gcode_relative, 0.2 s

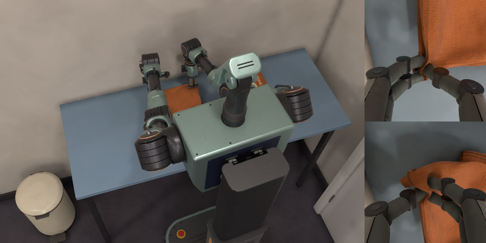R 617 -108 77, -4 0 -100, -100 7 4, 0, tips 0 -7 142, 12 9 144, -12 10 145. L 624 79 78, 5 0 -100, -100 7 -5, 0, tips 0 5 142, 12 -9 145, -12 -7 145. Base. Camera -509 382 1616, 51 -20 -84, -36 -93 1

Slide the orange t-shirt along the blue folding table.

T1 G91 G1 X0.7 Y0.0 Z18.9 A0.0 B0.0 C0.0 S0.1
T2 G91 G1 X0.4 Y0.5 Z18.3
